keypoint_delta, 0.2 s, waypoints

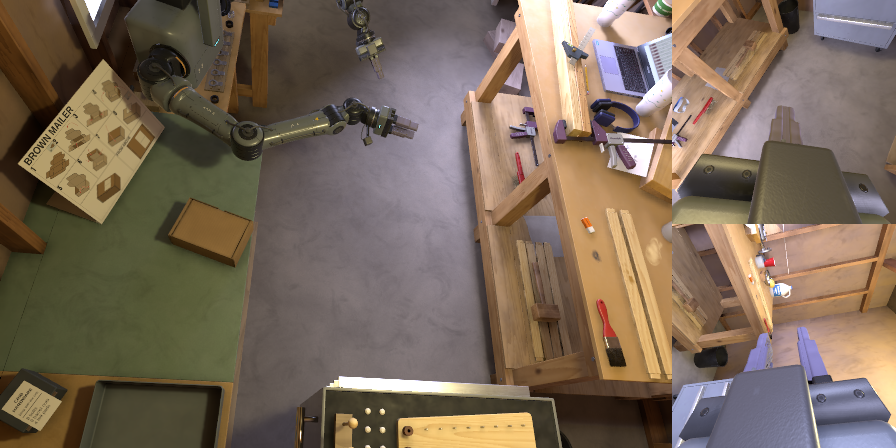R 425 1130 904, 96 0 -26, 0 -100 0, 33. L 346 1195 1198, 50 60 -62, -87 37 -33, 0. Base. Camera 2238, 13 89 43, 99 -15 0

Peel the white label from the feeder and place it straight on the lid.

R499501497501495500501505500 L500501500497501498504498501 B500500500
